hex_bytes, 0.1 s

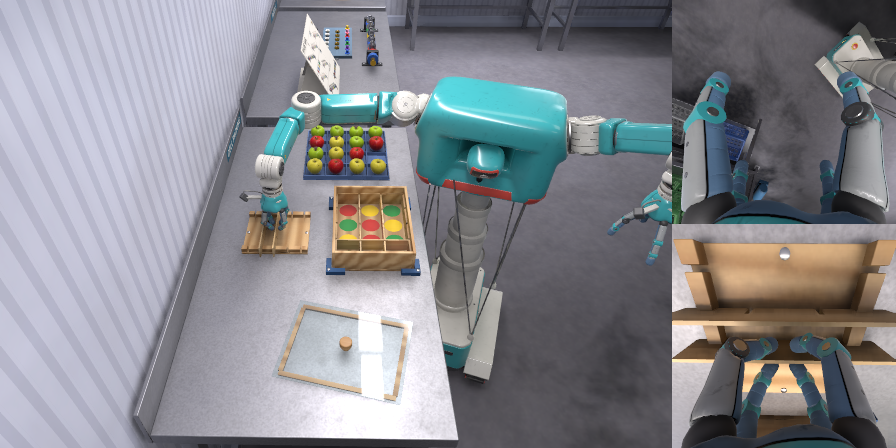R -190 1025 1139, 0 100 -1, 72 1 70, 22, tips 0 -18 123, 18 0 123, 0 17 123, -17 0 123. L 700 772 805, 0 100 0, -94 0 34, 126, tips 0 73 123, 73 0 123, 0 -73 123, -73 0 123. Base. Camera 1067, 0 67 74, 100 0 0

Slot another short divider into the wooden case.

80280080A800800800E6F800800800800800800800800800800800800800800800800800800000800800800800800800800800800800800800800800800
